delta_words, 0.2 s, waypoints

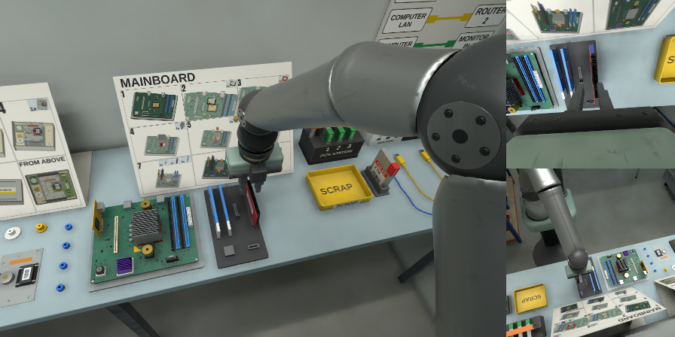R 30 564 401, -2 100 0, 97 2 24, 25. Base. Camera 668, 5 78 63, 100 -6 0

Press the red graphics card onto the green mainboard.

R right 10 down 3 away 1 tipright 1 B500500500
